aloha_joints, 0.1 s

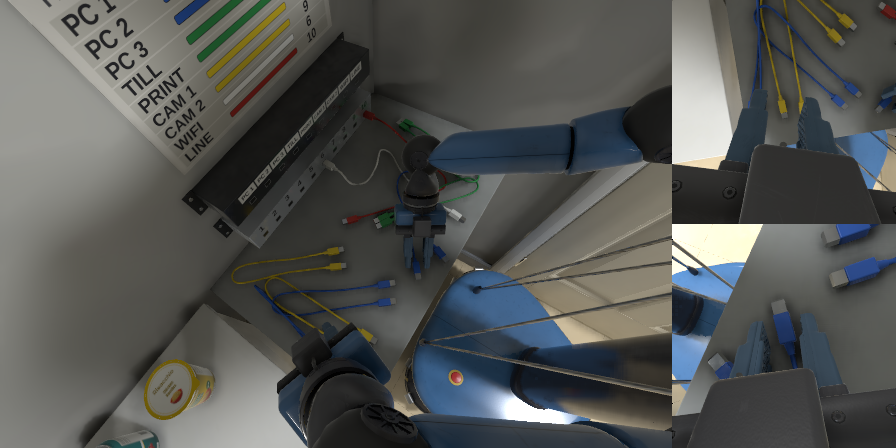R joints -22 6 69 39 -85 -107, 352 44 824, -34 55 -77, 85 53 0, 28. L joints 28 -15 139 21 -101 -38, 383 288 1056, 46 -15 -87, -31 -95 0, 28. Torso joints 804. Base. Camera 308 269 1464, 34 -29 -90, -81 -57 -13
[0.484, -0.265, 2.419, 0.362, -1.770, -0.657, 0.30, -0.378, 0.106, 1.211, 0.687, -1.488, -1.874, 0.30, 0.804, 0.000, 0.000, 0.000]

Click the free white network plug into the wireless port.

[0.484, -0.266, 2.420, 0.362, -1.770, -0.658, 0.30, -0.376, 0.091, 1.250, 0.678, -1.507, -1.847, 0.30, 0.804, 0.000, 0.000, 0.000]
